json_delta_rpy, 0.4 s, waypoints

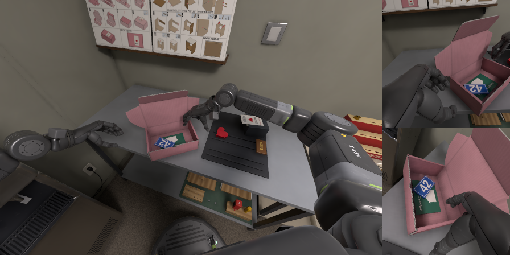R 509 -133 929, 1 1 -100, 55 83 1, 96, tips 15 -13 122, 24 106 124, 6 106 125, -10 41 66, -22 39 59. L 467 208 971, 0 -59 -81, -96 24 -17, 41, tips 15 -19 124, 21 -75 125, 4 -75 125, -13 -75 121, -28 -77 109. Base. Head -12 44. Camera 92 -16 1382, 67 -15 -73, -21 -98 1

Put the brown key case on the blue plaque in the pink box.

{"right": {"position": {"x": -55.9, "y": -159.0, "z": 3.4}, "rotation": {"roll": -0.3, "pitch": 0.5, "yaw": 1.1}, "thumb": {"thumb_x": 0.2, "thumb_y": -0.6, "thumb_z": -0.1}, "index": {"index_x": -0.1, "index_y": 0.0, "index_z": 0.1}, "ring": {"ring_x": 0.0, "ring_y": -0.1, "ring_z": -0.7}, "little": {"little_x": 0.2, "little_y": 0.0, "little_z": 0.1}}, "left": {"position": {"x": -0.3, "y": -0.6, "z": 0.4}, "rotation": {"roll": 0.1, "pitch": -0.1, "yaw": 0.0}, "thumb": {"thumb_x": 0.0, "thumb_y": 0.1, "thumb_z": 0.0}, "index": {"index_x": 0.0, "index_y": 0.1, "index_z": 0.0}, "middle": {"middle_x": 0.0, "middle_y": 0.1, "middle_z": 0.0}, "ring": {"ring_x": 0.4, "ring_y": -0.5, "ring_z": 0.0}, "little": {"little_x": 0.1, "little_y": 0.1, "little_z": 0.0}}}
